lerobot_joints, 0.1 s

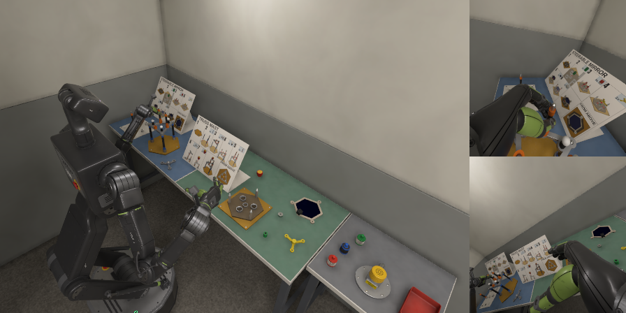R joints -14 39 73 122 -66 91 -132, 275 -382 376, 23 92 -31, 97 -25 0, 96, tips 15 -12 123, 21 106 124, 4 106 125, -13 107 122, -28 104 102. L joints 28 15 6 104 -23 -85 92, 579 430 225, 75 4 -66, 4 -100 -1, 4, tips 16 -38 124, 23 -56 125, 6 -58 124, -10 -42 57, -21 -41 52. Torso joints 440. Base. Camera -196 -995 1141, 57 54 -63, 71 -70 4
{"right_j1.pos": -14.3, "right_j2.pos": 39.0, "right_j3.pos": 72.6, "right_j4.pos": 122.1, "right_j5.pos": -66.5, "right_j6.pos": 90.8, "right_j7.pos": -132.4, "right_grip.pos": 100, "right_thumb_x.pos": 15.0, "right_thumb_y.pos": -12.1, "right_thumb_z.pos": 123.0, "right_index_x.pos": 21.1, "right_index_y.pos": 105.7, "right_index_z.pos": 124.2, "right_middle_x.pos": 4.0, "right_middle_y.pos": 106.3, "right_middle_z.pos": 125.3, "right_ring_x.pos": -12.5, "right_ring_y.pos": 106.7, "right_ring_z.pos": 121.6, "right_little_x.pos": -28.1, "right_little_y.pos": 104.4, "right_little_z.pos": 102.2, "left_j1.pos": 28.2, "left_j2.pos": 14.8, "left_j3.pos": 6.4, "left_j4.pos": 103.8, "left_j5.pos": -23.1, "left_j6.pos": -85.0, "left_j7.pos": 92.0, "left_grip.pos": 4, "left_thumb_x.pos": 15.8, "left_thumb_y.pos": -38.0, "left_thumb_z.pos": 124.2, "left_index_x.pos": 23.3, "left_index_y.pos": -56.1, "left_index_z.pos": 125.3, "left_middle_x.pos": 6.4, "left_middle_y.pos": -57.6, "left_middle_z.pos": 124.5, "left_ring_x.pos": -10.1, "left_ring_y.pos": -42.3, "left_ring_z.pos": 57.2, "left_little_x.pos": -21.5, "left_little_y.pos": -41.4, "left_little_z.pos": 51.9, "t1.pos": 440.2, "forward.pos": 0.0, "left.pos": 0.0, "turn_left.pos": 0.0}

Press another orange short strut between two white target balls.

{"right_j1.pos": -14.3, "right_j2.pos": 39.1, "right_j3.pos": 72.4, "right_j4.pos": 122.3, "right_j5.pos": -66.6, "right_j6.pos": 90.6, "right_j7.pos": -132.2, "right_grip.pos": 100, "right_thumb_x.pos": 14.9, "right_thumb_y.pos": -12.0, "right_thumb_z.pos": 123.1, "right_index_x.pos": 21.1, "right_index_y.pos": 105.6, "right_index_z.pos": 124.2, "right_middle_x.pos": 3.9, "right_middle_y.pos": 106.3, "right_middle_z.pos": 125.3, "right_ring_x.pos": -12.6, "right_ring_y.pos": 106.7, "right_ring_z.pos": 121.6, "right_little_x.pos": -28.2, "right_little_y.pos": 104.3, "right_little_z.pos": 102.2, "left_j1.pos": 27.0, "left_j2.pos": 14.4, "left_j3.pos": 6.5, "left_j4.pos": 102.7, "left_j5.pos": -23.1, "left_j6.pos": -83.6, "left_j7.pos": 92.8, "left_grip.pos": 0, "left_thumb_x.pos": 16.3, "left_thumb_y.pos": -62.7, "left_thumb_z.pos": 113.6, "left_index_x.pos": 20.7, "left_index_y.pos": -43.4, "left_index_z.pos": 120.4, "left_middle_x.pos": 5.3, "left_middle_y.pos": -46.6, "left_middle_z.pos": 119.7, "left_ring_x.pos": -10.2, "left_ring_y.pos": -42.9, "left_ring_z.pos": 56.0, "left_little_x.pos": -21.1, "left_little_y.pos": -41.4, "left_little_z.pos": 51.9, "t1.pos": 439.9, "forward.pos": 0.0, "left.pos": -0.2, "turn_left.pos": 0.0}
